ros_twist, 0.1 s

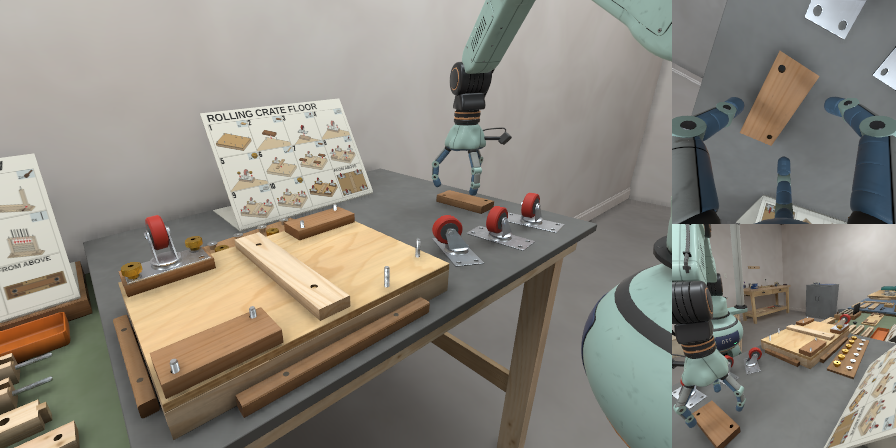R 499 -271 63, -1 0 -100, -5 100 0, 100, tips 0 -58 147, 51 29 146, -50 29 146. Base. Camera -70 522 352, 76 -53 -39, -59 -81 -5

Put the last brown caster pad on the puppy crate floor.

twist: {linear: {x: 0.000, y: 0.000, z: 0.000}, angular: {x: 0.00, y: 0.00, z: 0.00}}
gripper: {position: 0.100}
thumb: {thumb_x: 0.000, thumb_y: 0.000, thumb_z: 0.000}
index: {index_x: 0.000, index_y: 0.000, index_z: 0.000}
middle: {middle_x: 0.000, middle_y: 0.000, middle_z: 0.000}
cmd_vel: {linear: {x: 0.000, y: 0.000}, angular: {z: 0.00}}
